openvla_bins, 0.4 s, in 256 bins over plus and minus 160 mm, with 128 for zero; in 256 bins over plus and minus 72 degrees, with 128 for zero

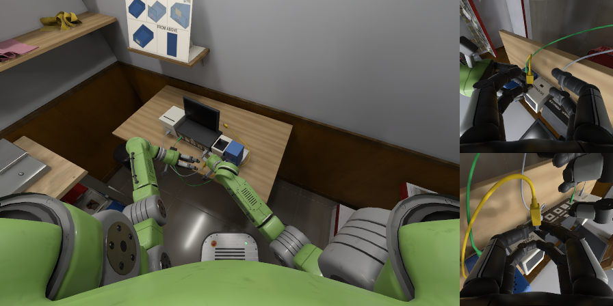R -104 33 808, -37 -19 91, -63 -66 -40, 1, tips 18 -7 145, 18 10 145, -18 4 145, -18 -5 145. L -185 60 778, 76 34 55, -60 6 79, 48, tips 19 32 147, 18 -32 147, -18 -32 147, -18 32 146. Base. Camera 808, 0 -53 -85

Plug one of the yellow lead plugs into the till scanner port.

122 125 132 129 129 131 0 129 125 130 128 130 130 128 130 132 128 125 131 128 128 128 128 128 128 96 128 128 128 128 128 128 128 128 128 128 128 128 128 128 128
